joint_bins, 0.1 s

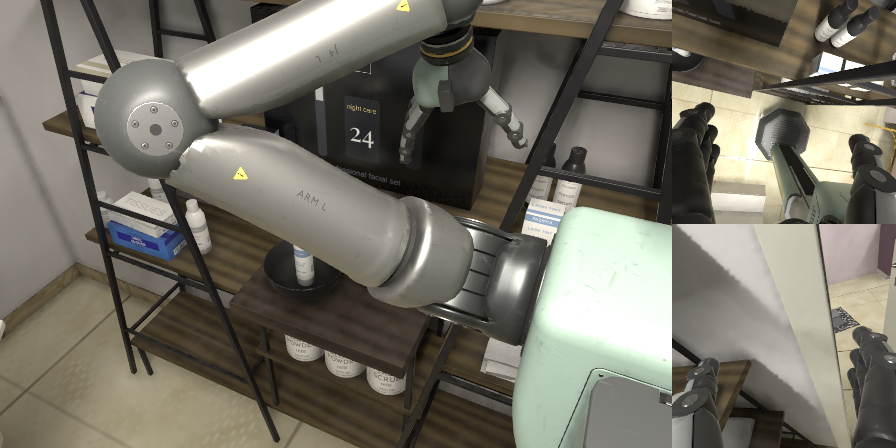R joints -14 54 56 132 -65 -7 -167, 515 -422 475, 93 26 -25, 19 -95 -26, 126, tips 0 -75 145, 23 74 147, 0 74 147, -23 74 147. L joints 42 134 20 137 -71 64 -108, 273 299 572, 32 -12 -94, 15 -97 18, 126, tips 0 76 145, 23 -74 147, 0 -74 147, -23 -74 147. Torso joints 754. Camera -365 154 929, 69 37 -62, 45 -89 -4

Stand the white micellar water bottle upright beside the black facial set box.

128 127 128 128 128 128 128 255 128 128 128 128 128 128 128 128 128 128 128 128 128 127 128 129 128 128 129 255 128 128 128 128 128 128 128 128 128 128 128 128 121
